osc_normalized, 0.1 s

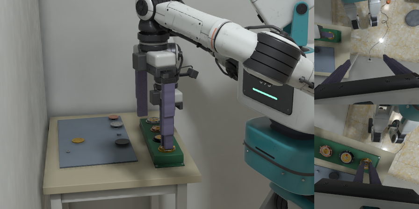R 304 -235 852, 0 0 -100, 9 100 0, 17. L 440 -16 1013, 0 0 -100, 0 100 0, 128. Base. Camera 902 1015 1414, -39 -87 -31, -91 42 -1

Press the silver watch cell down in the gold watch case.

[0.000, 0.000, 0.013, 0.000, 0.000, 0.000, 0.74, 0.000, 0.000, 0.000, 0.000, 0.000, 0.000, -1.00, 0.000, 0.000, 0.000]
